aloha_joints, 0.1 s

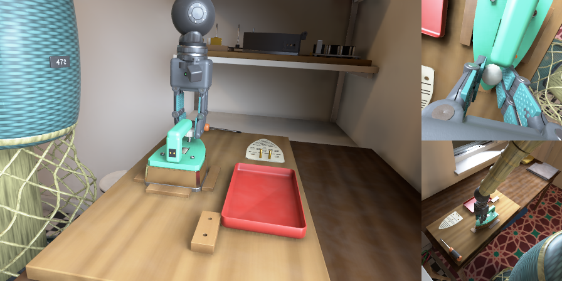R joints 149 -9 22 125 -10 -24 113, 558 -8 103, 0 0 -100, -99 -17 0, 29. Torso joints 547. Camera 798 -593 280, -29 90 -31, 94 32 5
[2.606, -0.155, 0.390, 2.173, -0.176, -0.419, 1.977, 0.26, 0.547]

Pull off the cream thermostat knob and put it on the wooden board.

[2.636, -0.138, 0.400, 2.176, -0.180, -0.450, 1.981, 0.01, 0.547]
